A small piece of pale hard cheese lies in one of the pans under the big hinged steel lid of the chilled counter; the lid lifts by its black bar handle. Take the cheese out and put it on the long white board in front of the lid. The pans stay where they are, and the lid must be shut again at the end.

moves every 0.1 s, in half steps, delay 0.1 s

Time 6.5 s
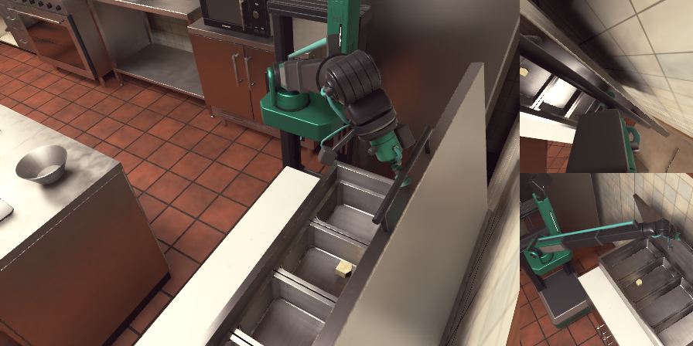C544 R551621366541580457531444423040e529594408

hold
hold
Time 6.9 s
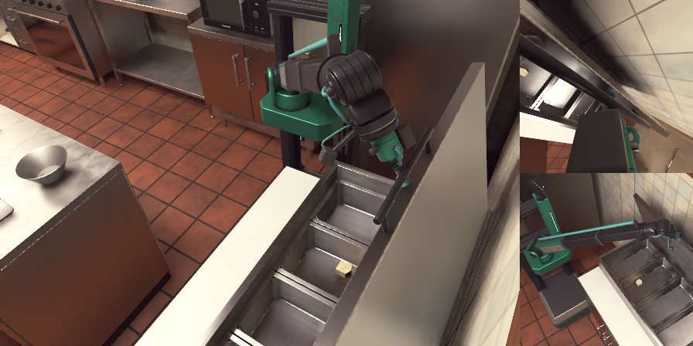C544 R551621366541580457531443423040e530594408

R497500499
hold
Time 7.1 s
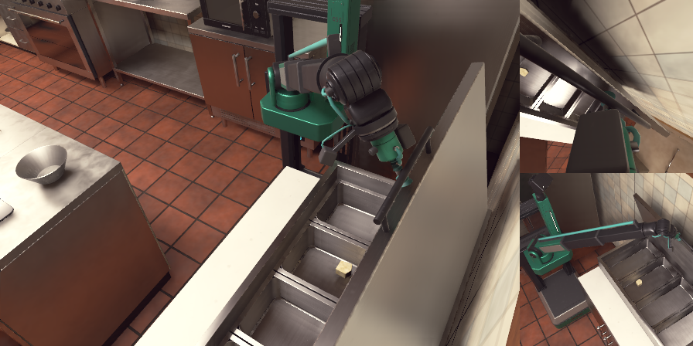C544 R551621366541580457531443423040e530595408

hold
hold
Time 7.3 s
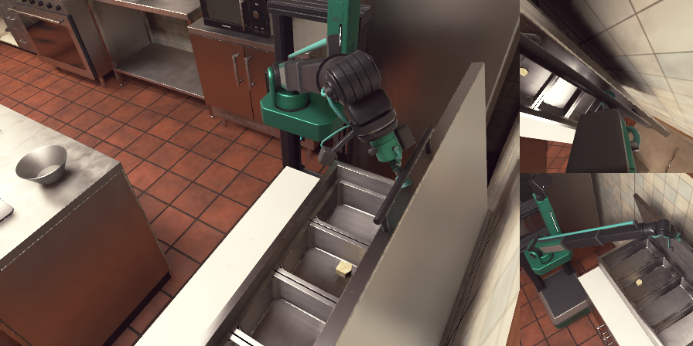C544 R551621366541580457531443423040e529595408

R484510512501500502500
R468524525504502503500
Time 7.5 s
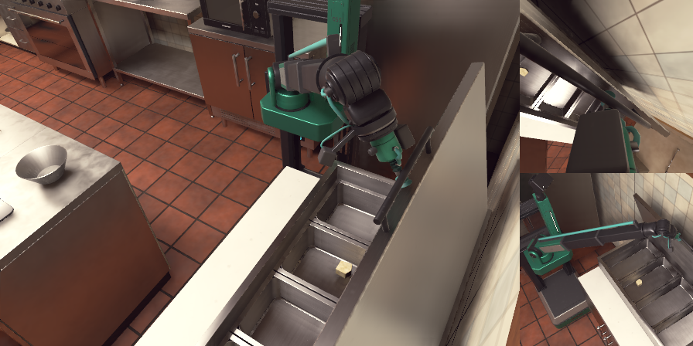C544 R551621366541580457531444423040e529595408

R462548538506508503500
R468570545506512503500
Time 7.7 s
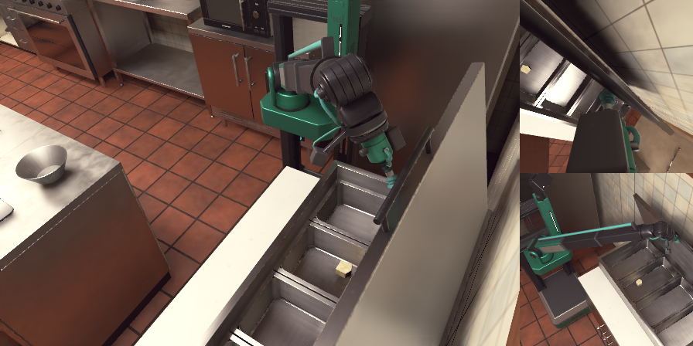C544 R546624369540582458530445422040e527596410

R482590549504516503500
R491604549502520503500
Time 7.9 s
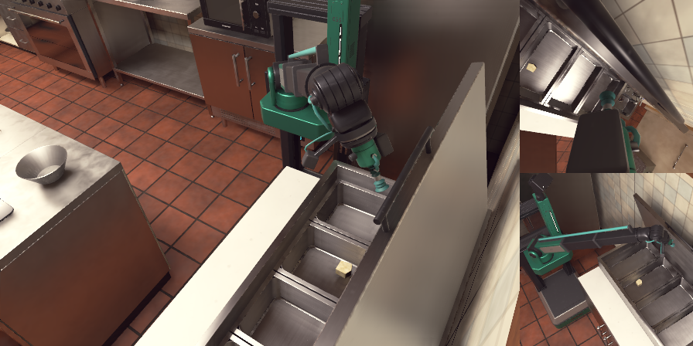C544 R544632374537583458527447420040e525602414

R499610547502522503500
R500610544502522503500
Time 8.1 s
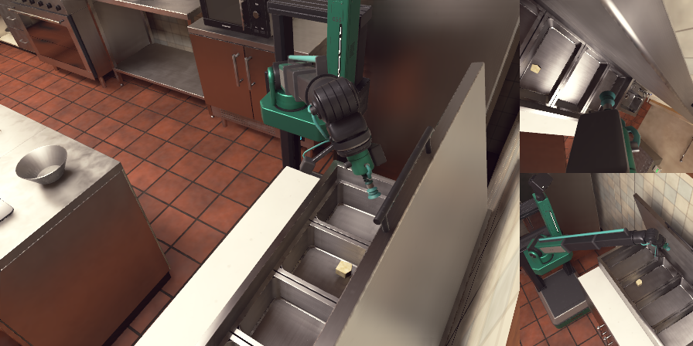C544 R543643379532584456521448417040e525612421

R498606545502520503500
R496606546504520503500
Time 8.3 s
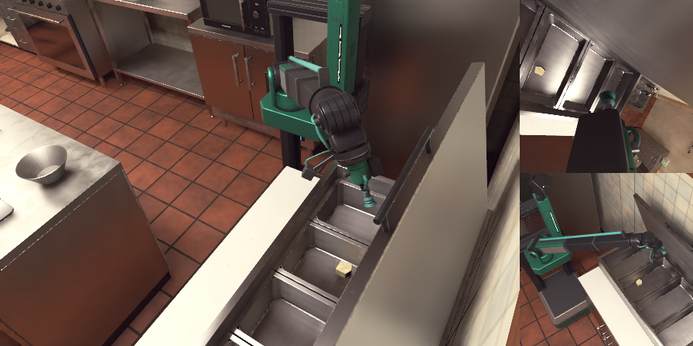C544 R543654383528584454516448416040e527622427

R499610547504522503500
R498610545502522503500
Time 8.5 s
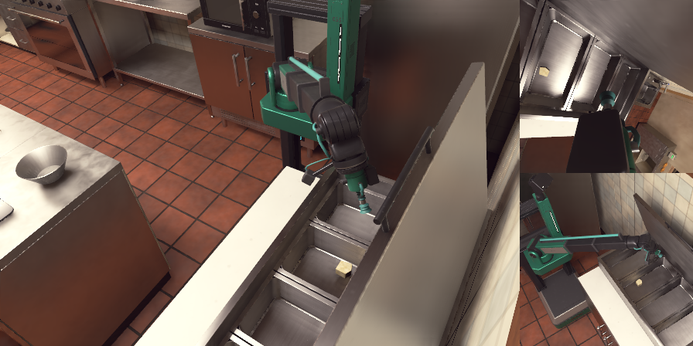C544 R543666388524585453510450414040e529632432

R498606545502520503500
R499608547502520503500
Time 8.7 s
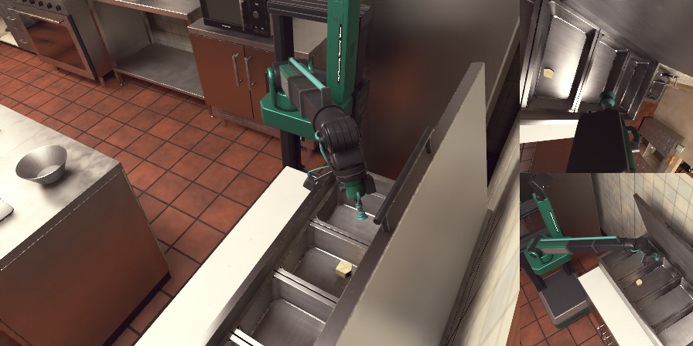C544 R542677392519585452504450413040e530642437

R499610547504522503500
R498608545505520502500
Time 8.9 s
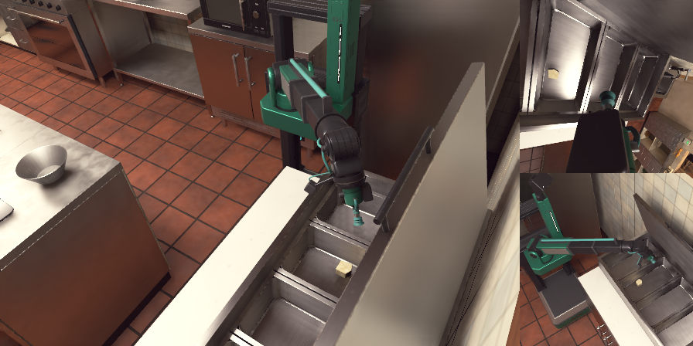C544 R542688397515586451498451413040e532652443

R497610543509518504500
R498610540514518504500
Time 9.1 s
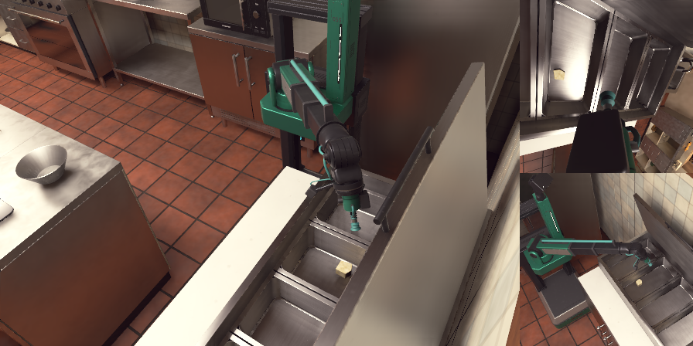C544 R542699402511587452492453412040e534662448

R498612538518516504500
R500612537522514502500
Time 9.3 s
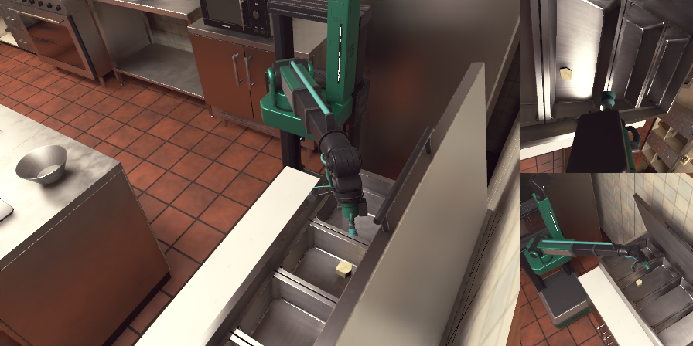C544 R542710406507590456487457411040e535671451

R499614535526514501500
R498614533531512501500
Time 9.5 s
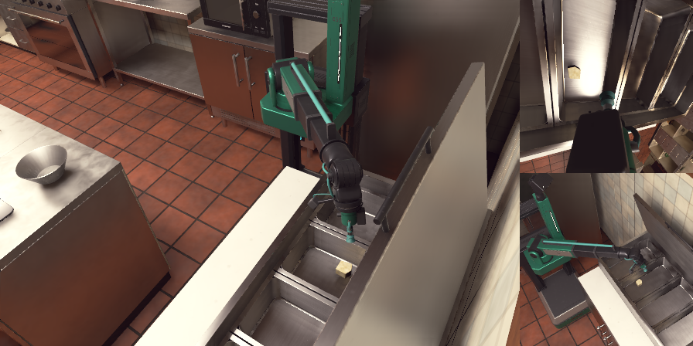C544 R542722410505593463483464408040e536680452

R497612531533510502500
R499612531533510502500
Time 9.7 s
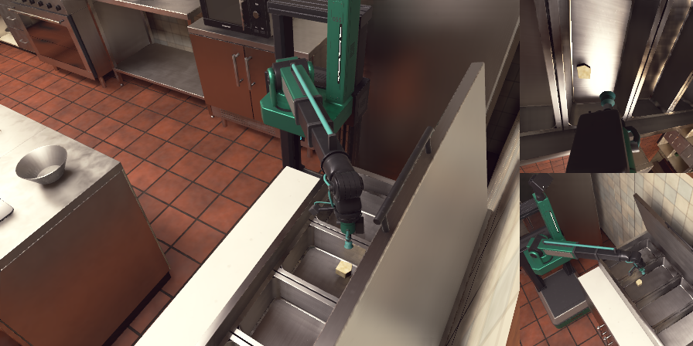C544 R542734413503596473480474406040e537689451

R500604528531510503500
R499596526529510502500
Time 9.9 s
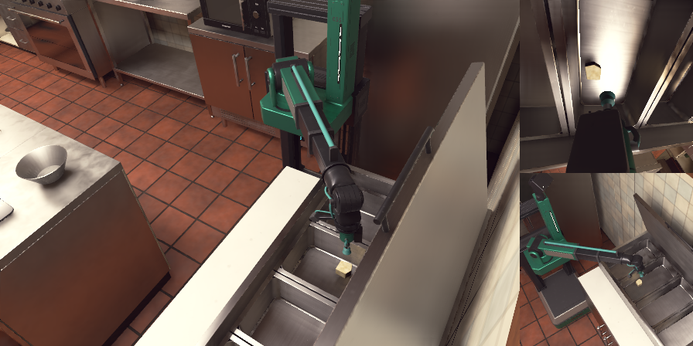C544 R542745416501599484476485404040e537698449

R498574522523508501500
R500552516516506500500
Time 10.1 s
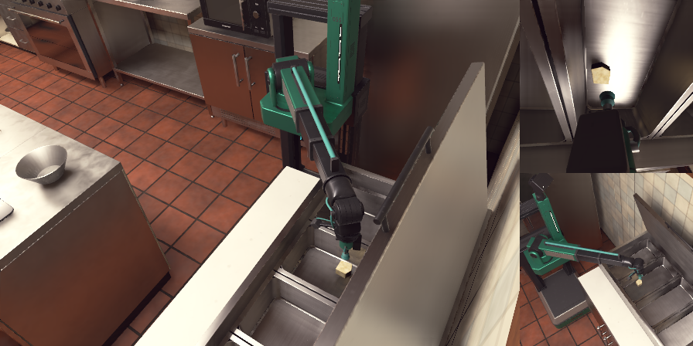C544 R541755419500600494473494404040e538706446

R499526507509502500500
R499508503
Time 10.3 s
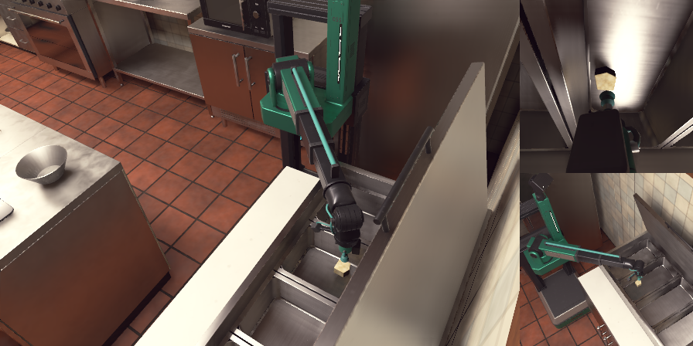C544 R541759420500600499471499404040e538711445

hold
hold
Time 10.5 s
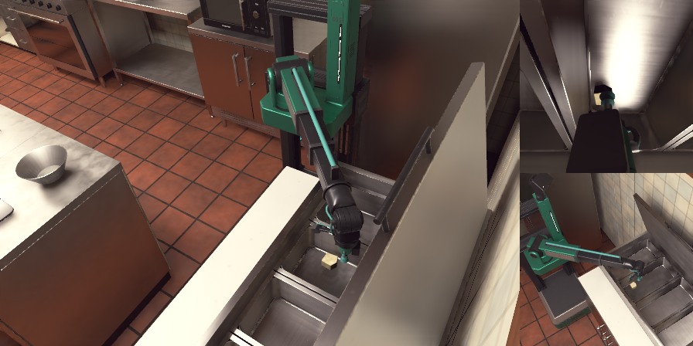C544 R541760420500600500471500404040e538712445

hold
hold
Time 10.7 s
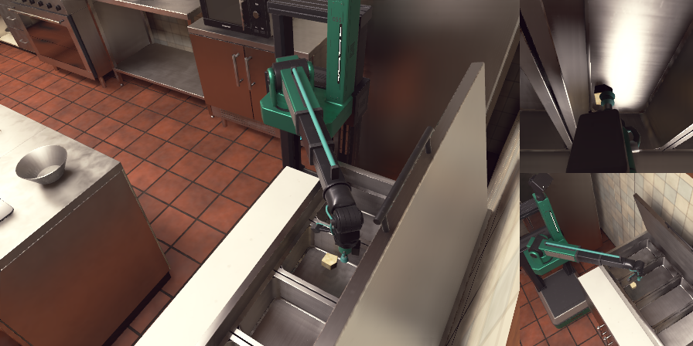C544 R541760420500600500471500404040e538712445

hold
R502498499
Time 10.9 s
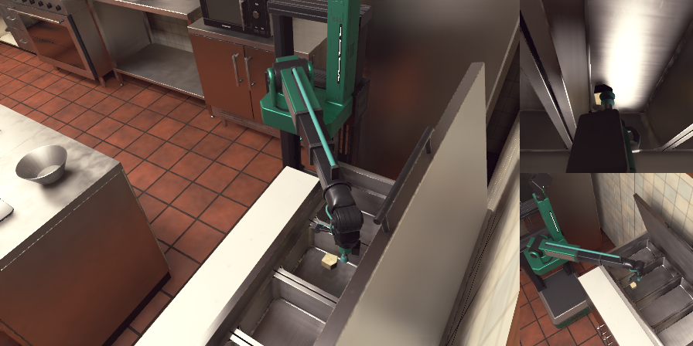C544 R541760420500600500472500404040e538712445

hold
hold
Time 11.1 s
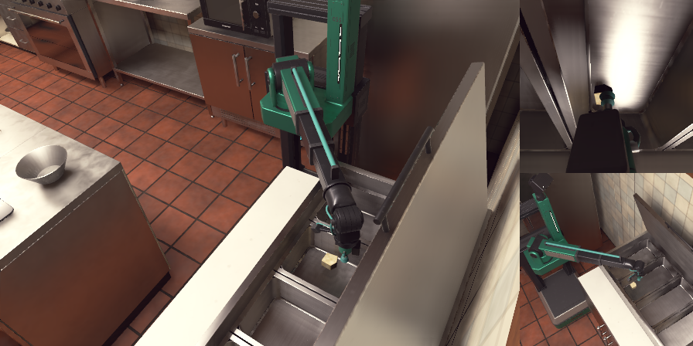C544 R541760420500600500472500404040e538712445

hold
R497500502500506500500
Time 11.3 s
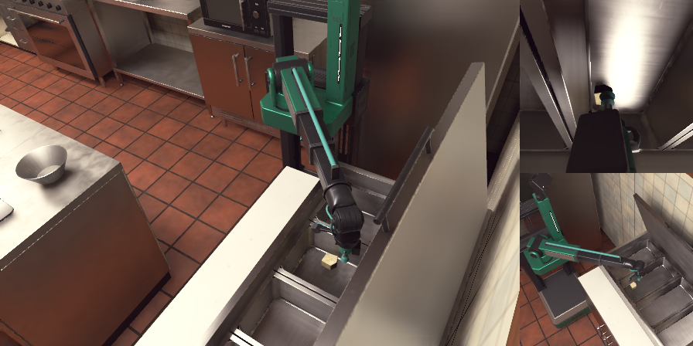C544 R542760420500600500472500404040e538712445

R492500507500514500500
R487500510500522500500
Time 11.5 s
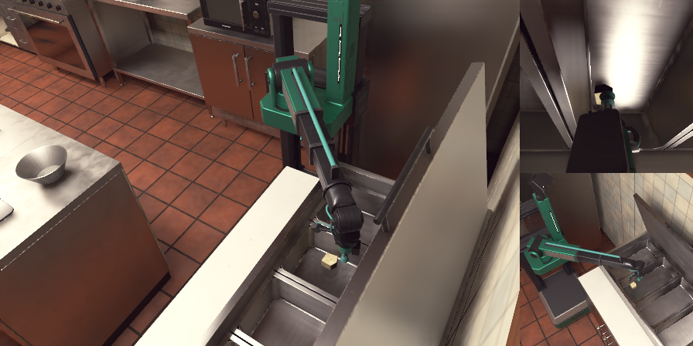C544 R541760420500600500469500405040e538712445

R484500512500528500500
R482500513500532500500
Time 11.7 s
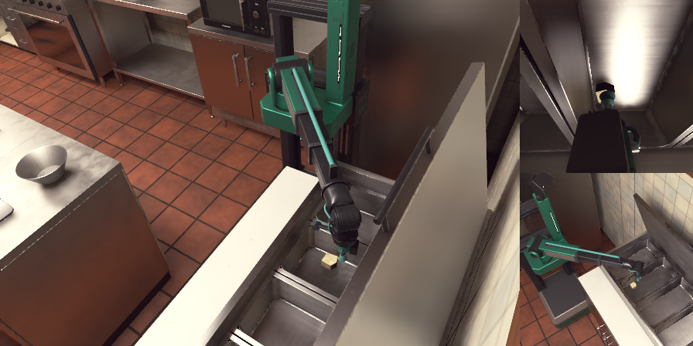C544 R540760421500600500461500408040e537712446

R483500514500534500500
R481500515500536500500
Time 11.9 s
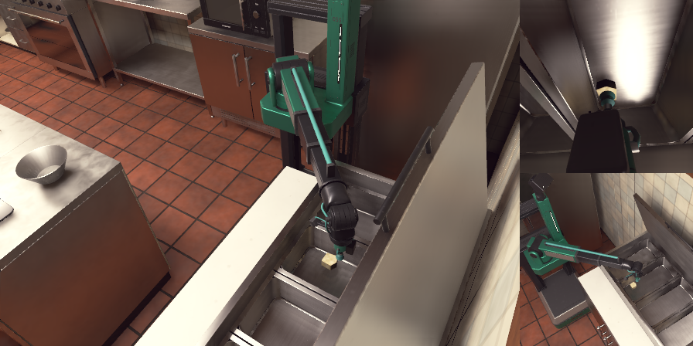C544 R538760423500600500450500413040e535712447

R481500515500536500500
R483500514500532500500
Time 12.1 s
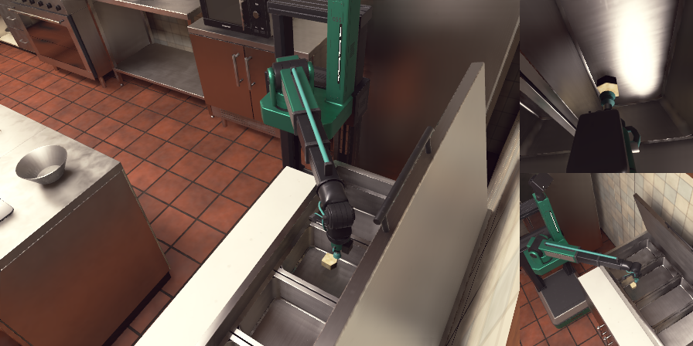C544 R536760424500600500440500420040e534712449

R485500511500528500500
R487500510500522500500
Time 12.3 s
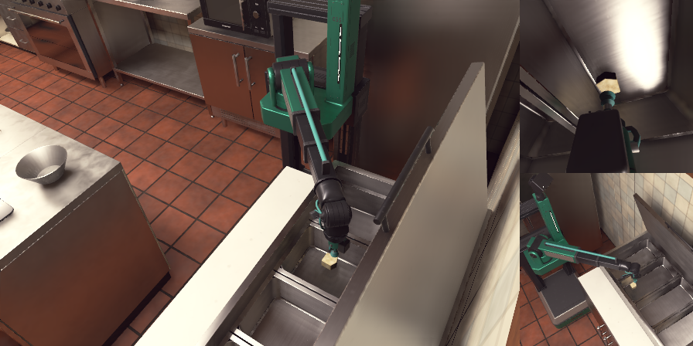C544 R534760426500600500431500427040e532712450

R491500505500514500500
R495498503500508500500
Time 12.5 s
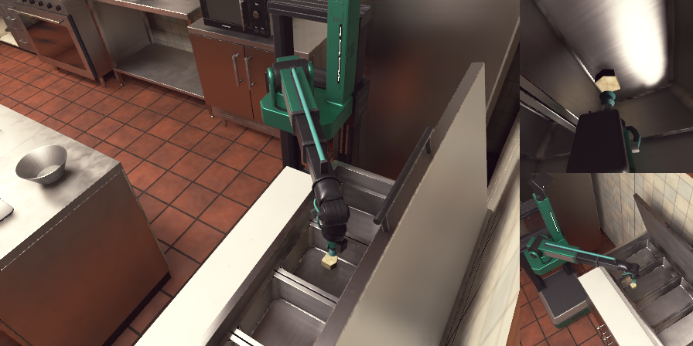C544 R533760426500600500426500433040e531712451

hold
hold
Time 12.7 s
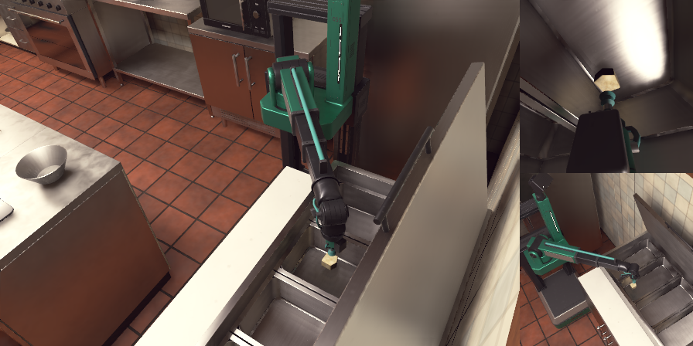C544 R533760427500600500424500435040e530712452

hold
R498518501500500500460
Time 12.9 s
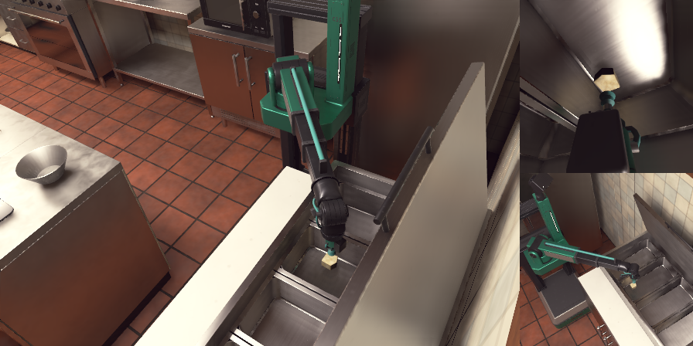C544 R533759427500600500424500435040e530712452

R497534502
R495540503
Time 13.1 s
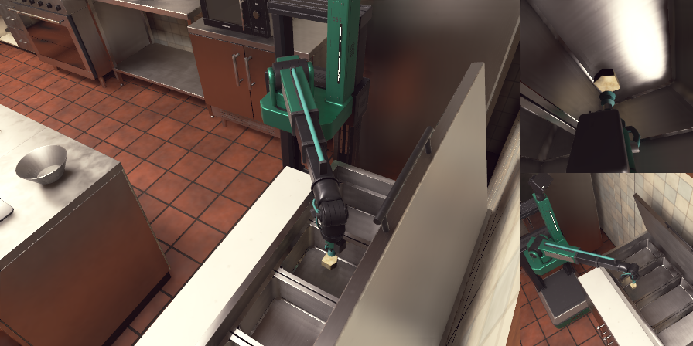C544 R532762427500600500424500435040e530713452

R497536502
R498530501
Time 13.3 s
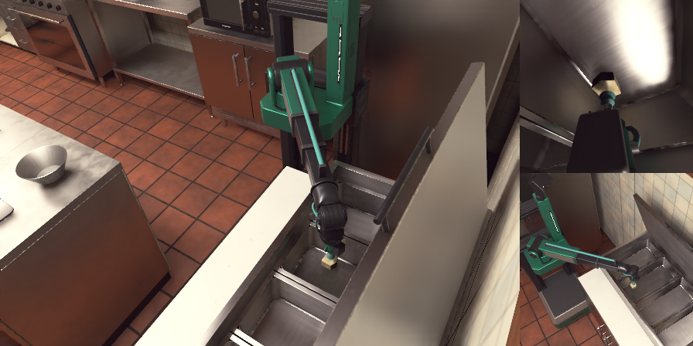C544 R532766427500600500424500435000e530716452

R500524500
R498516501
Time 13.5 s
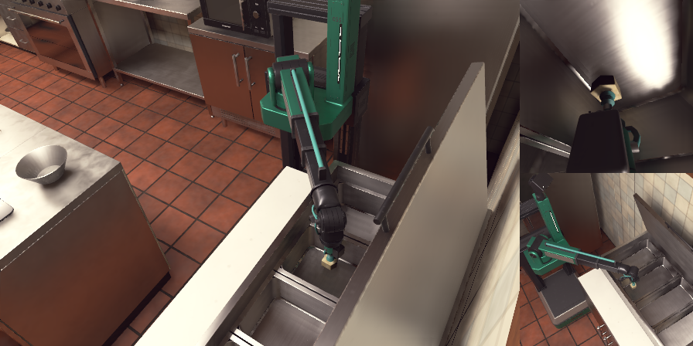C544 R532769427500600500424500435000e530719452

hold
hold
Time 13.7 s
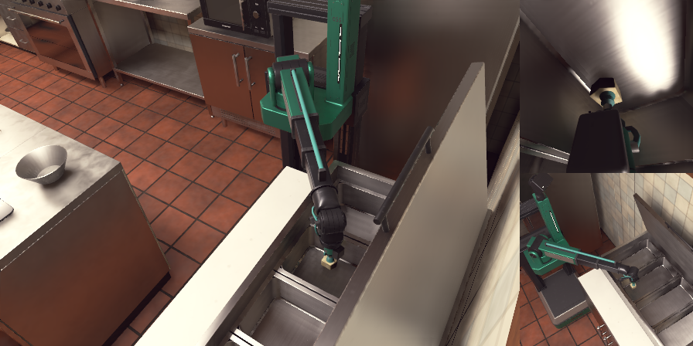C544 R532770427500600500424500435000e530720452

R500502500
R500498500
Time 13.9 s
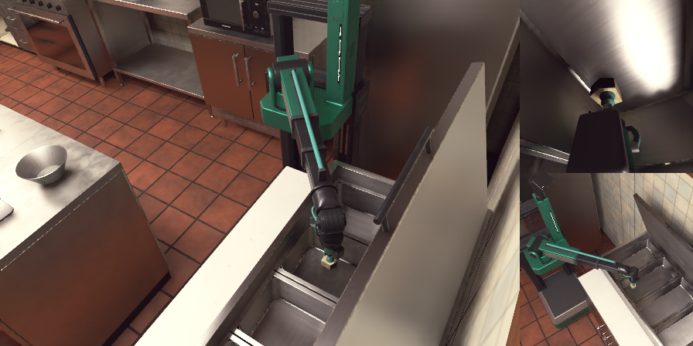C544 R532770427500600500424500435000e529720452

R500480500
R500454500
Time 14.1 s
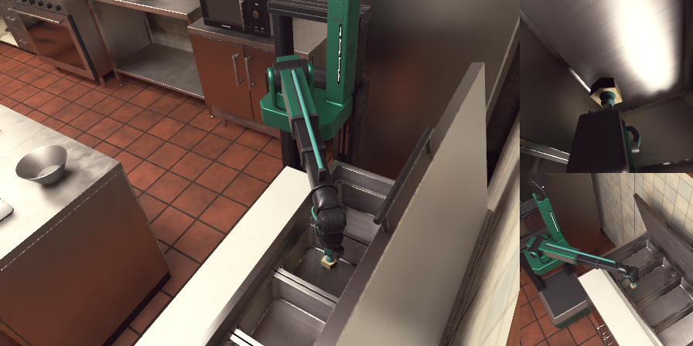C544 R532769427500600500424500435000e529720452

R500424500496500500500
R500404500490502499500
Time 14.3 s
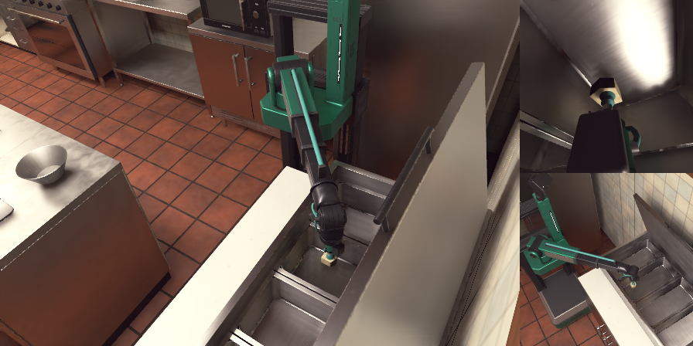C544 R532764427500600499424500435000e529717452

R498388501483502498500
R498384501476500498500
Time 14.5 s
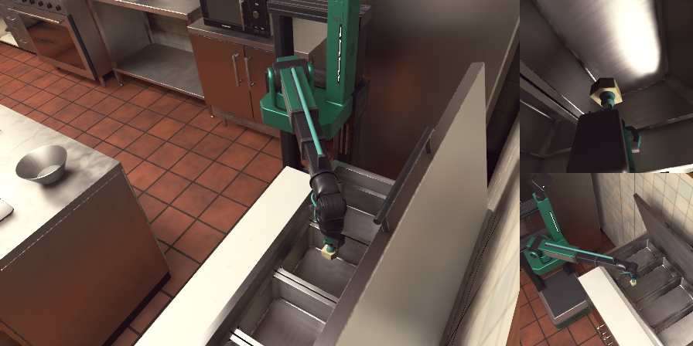C544 R532753427500600495424497435000e529708454

R494384501471500498500
R485384506471502498500
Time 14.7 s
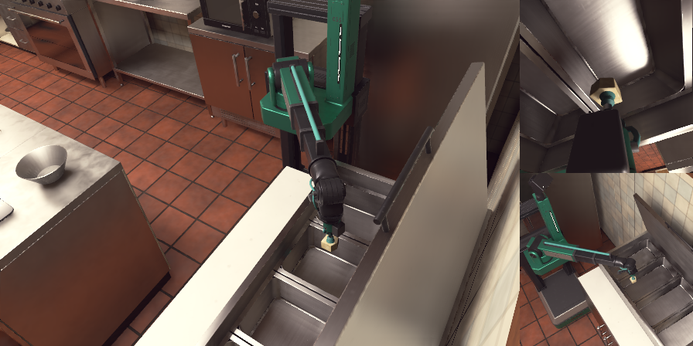C544 R531741427501599486424492436000e529699457

R459400516474506499500
R434420526475512500500
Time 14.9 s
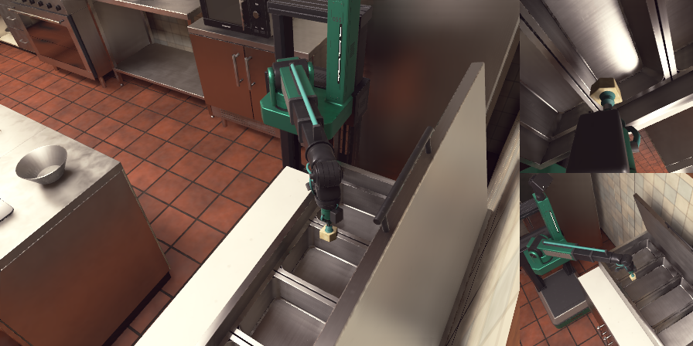C544 R530729428502597476423486437000e527689462

R408450536479516500500
R396474540484518500500
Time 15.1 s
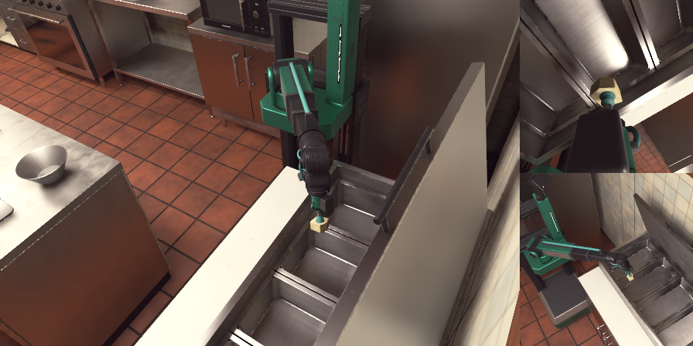C544 R522722431501595468420481443000e522683469

R387494543489518501500
R390500541492518502500
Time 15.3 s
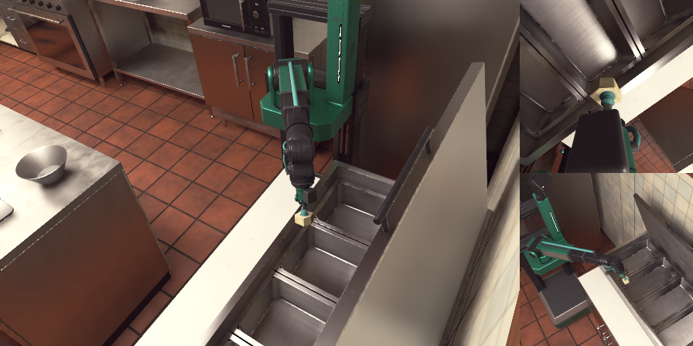C544 R511720435499593463417479449000e514681476

R388502542492518502500
R388506542494518501500
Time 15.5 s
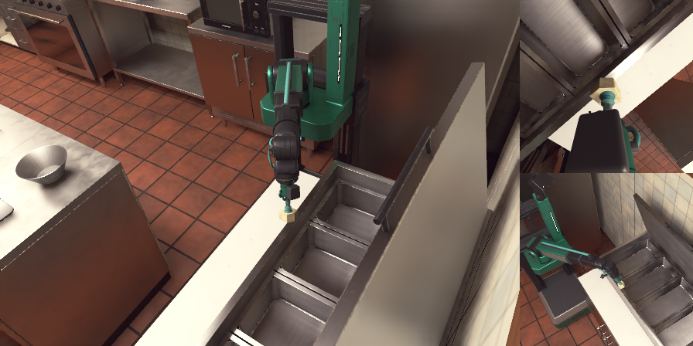C544 R499720439496592461414477455000e505682481

R395526541502518499500
R408548536512516498500
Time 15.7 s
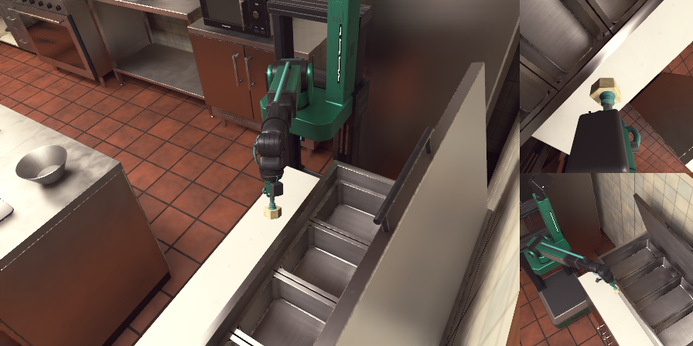C544 R488721444493591460411476461000e497683486

R438574524523512496500
R462594514533508493500
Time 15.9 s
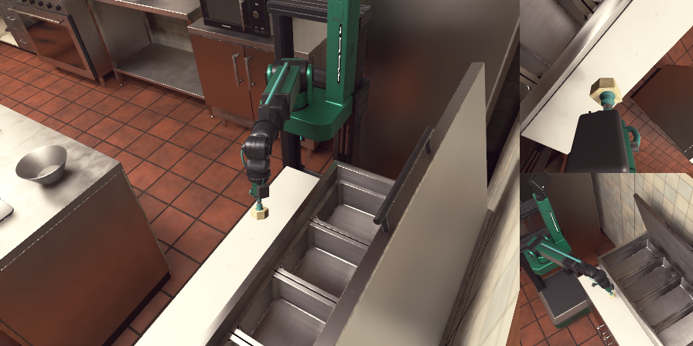C544 R479727447493593465409479464000e489686488

R482602508539504492500
R491598505538502490500
